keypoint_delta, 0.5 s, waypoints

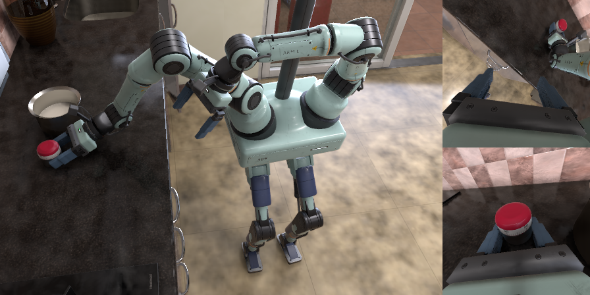R -487 824 752, -84 34 -42, -45 0 89, 59. L -78 661 730, -56 82 -9, -58 -31 76, 94. Camera 844, 0 72 69, 100 0 0

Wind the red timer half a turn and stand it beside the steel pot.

R502497500496500505502500494 L509500493499500501499500501
